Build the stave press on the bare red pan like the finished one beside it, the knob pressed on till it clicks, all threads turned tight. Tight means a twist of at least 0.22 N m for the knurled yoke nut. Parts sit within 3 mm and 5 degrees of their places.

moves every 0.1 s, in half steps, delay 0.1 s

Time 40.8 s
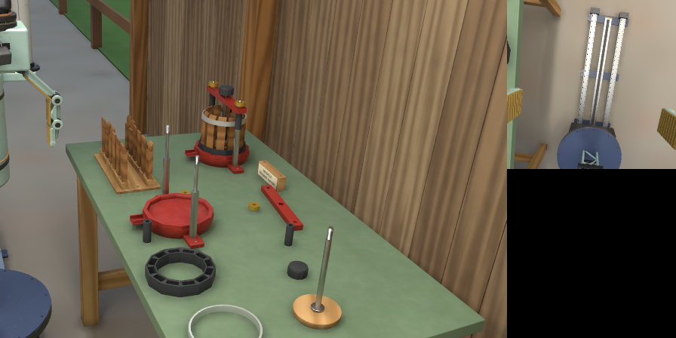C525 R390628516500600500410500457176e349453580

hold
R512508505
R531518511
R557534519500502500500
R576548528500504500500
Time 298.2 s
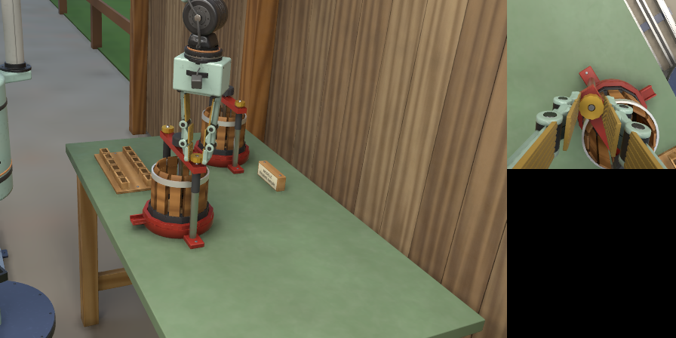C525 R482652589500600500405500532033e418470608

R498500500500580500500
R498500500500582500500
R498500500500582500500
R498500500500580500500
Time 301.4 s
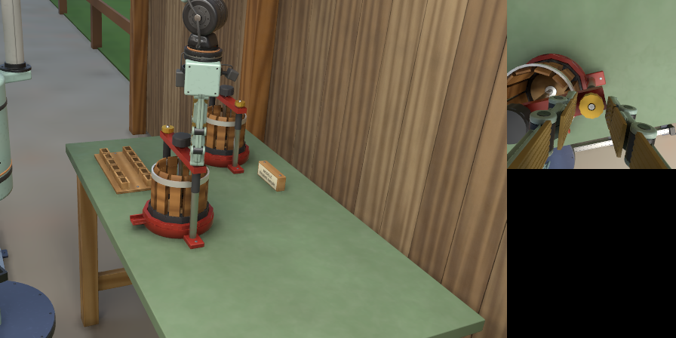C525 R482652589500600500516500401043e418470608

R500500500500420500500
R500500500500418500500
R500500500500418498500
R500500500500420498500
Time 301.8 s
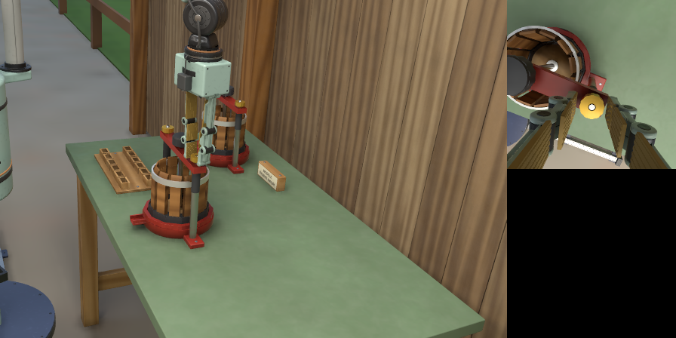C525 R482652589499600500570501429043e418470608

R500500500500420500500
R500500500500418500500
R500500500500418500500
R500500500500420500500
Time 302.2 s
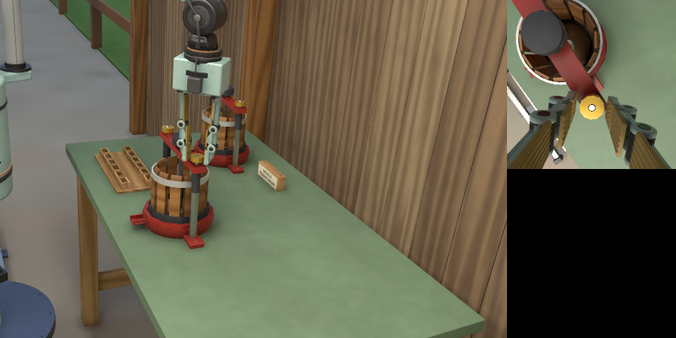C525 R482652589500600500599500483043e418470607

R500500500500420500500
R500500500500418500500
R500500500500418500500
R500500500500420500500
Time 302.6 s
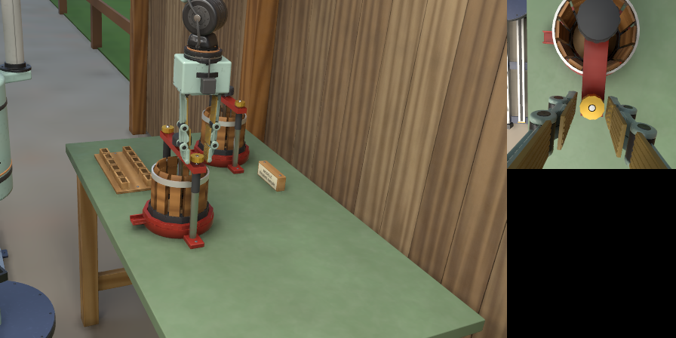C525 R482652589500600500587500550043e418470607

R500500500500420500460
R500500500500438500460
R500500500500464500460
R500500500500484500460
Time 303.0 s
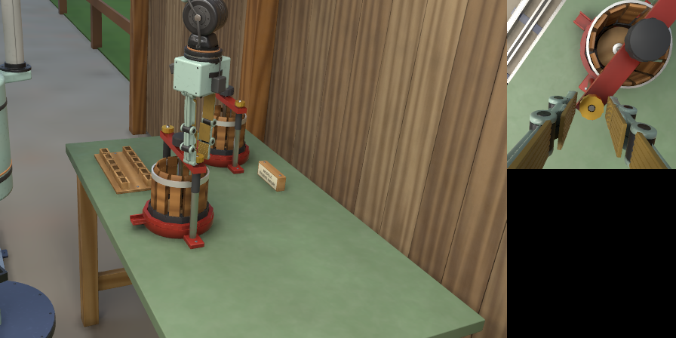C525 R482652589500600500551500586035e418470608

hold
hold
hold
hold
R500500498500534500500
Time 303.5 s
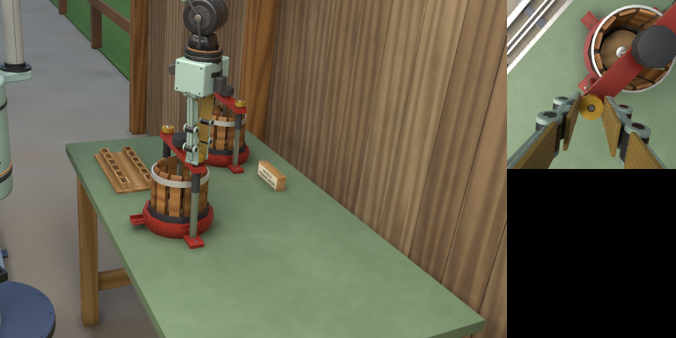C525 R482652589500600500547500588033e418470608

R500498498500570500500
R500498498500582500500
R500498498500582500500
R500498498498582500500
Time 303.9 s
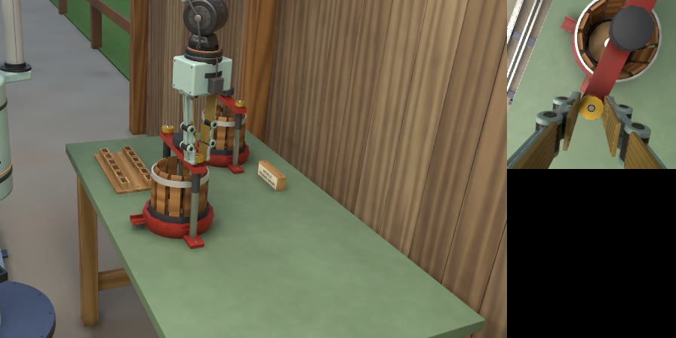C525 R482652589500600500578500562033e418470608

R500498498498582500500
R500498498500582500500
R500498498500582500500
R500498498500582500500
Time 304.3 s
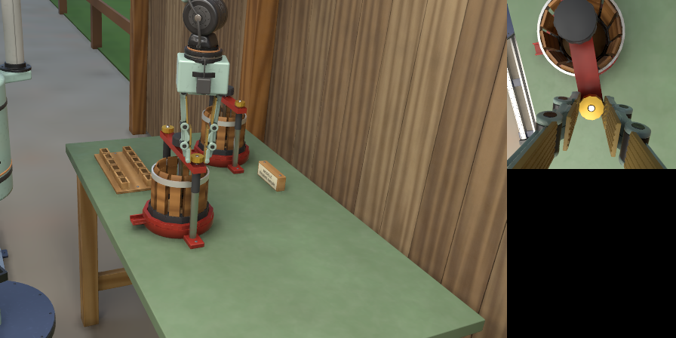C525 R482652589500600500600500506033e418470608

R500498498498582500500
R500498498500582500500
R500498498500582500500
R498498498500582500500
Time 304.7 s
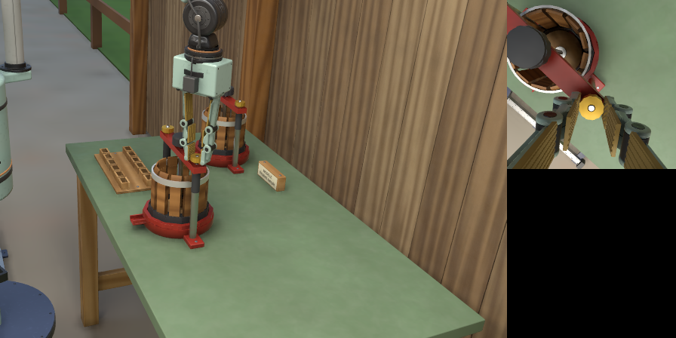C525 R482652589500600500580500440033e418470607

R498498498500582500500
R498498498500582500500
R498498498500582502500
R498498498500582502500
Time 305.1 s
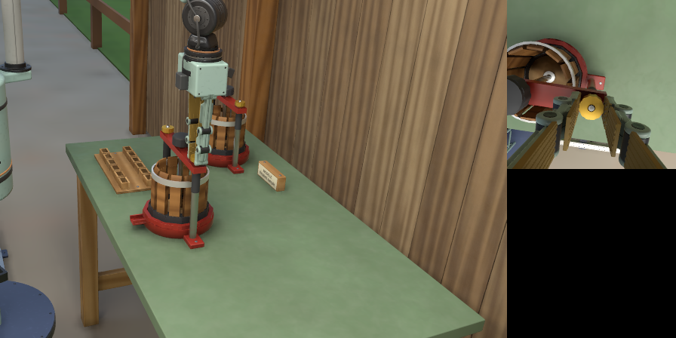C525 R482652589500600500538500407033e418470607

R498498498500582500500
R498498500500582500500
R498498500500582500500
R498498500500582502500
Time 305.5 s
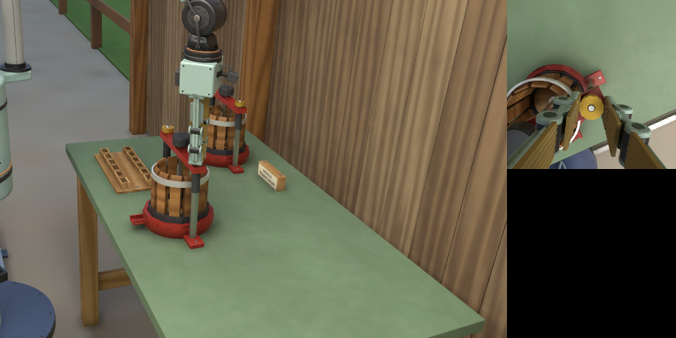C525 R482652589500600500470500405033e418470608

R498498498500582500500
R498498500500580500500
R498498500500580500500
R500498500500582500500
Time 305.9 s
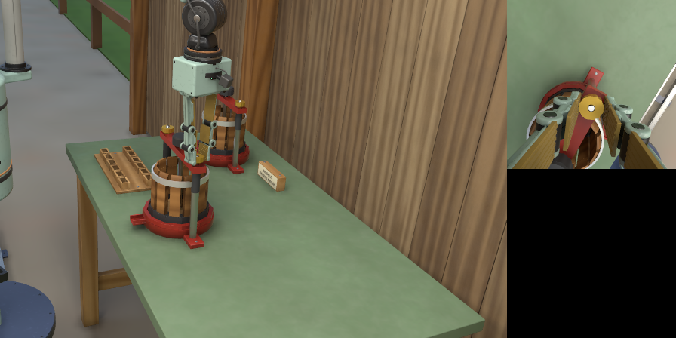C525 R482652589500600500420500440033e418470608

R500498500502582500500
R500498500502580500500
R500498500500580500500
R500498500498582500500
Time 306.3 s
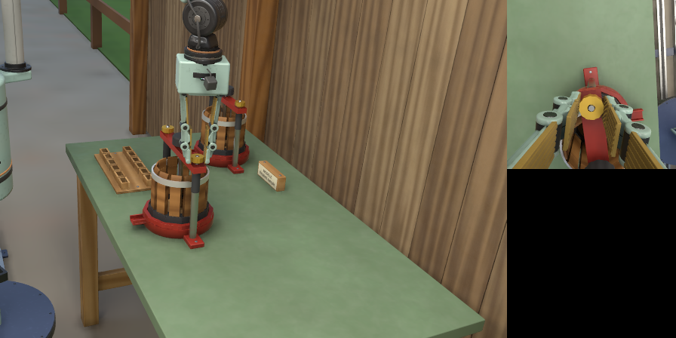C525 R482652589500600501400500497033e418470607

R500498500500582500500
R500498500502580500500
R500498500502582498500
R500498500500582500500
